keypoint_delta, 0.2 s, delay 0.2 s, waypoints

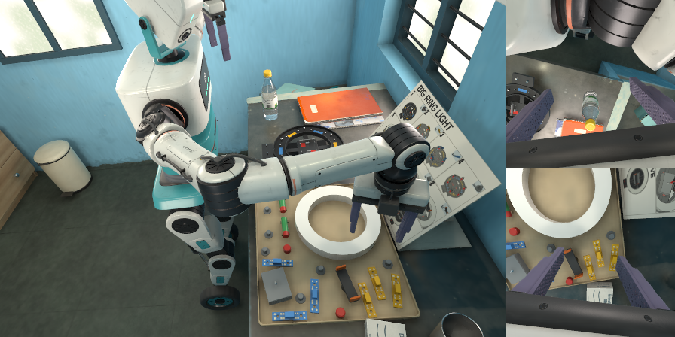R 210 615 374, 0 100 0, 95 0 -32, 88. L -169 447 1037, 0 100 0, -41 0 91, 128. Base. Camera 789, -8 71 70, 99 11 0

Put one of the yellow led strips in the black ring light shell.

R504529486547500506453500495 L500500500 B499500500
